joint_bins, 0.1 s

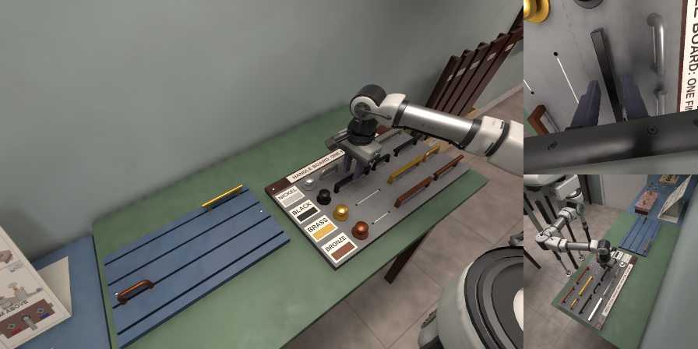R joints 87 90 -87 109 -90 93 -69, 637 -259 72, -1 0 -100, 100 1 -1, 28. Torso joints 619. Base. Camera 310 203 613, 63 -32 -71, -53 -85 -8

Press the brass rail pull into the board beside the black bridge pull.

121 130 130 129 130 129 137 67 128 128 128 128
